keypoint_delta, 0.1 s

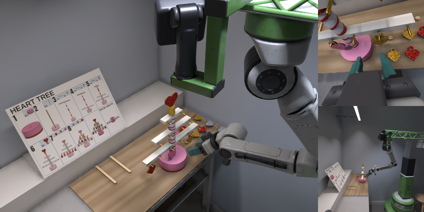R 117 872 900, -59 69 42, 63 7 77, 49. Base. Camera 962, -3 58 81, 100 4 0

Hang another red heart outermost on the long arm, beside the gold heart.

R511490541522527482524528480
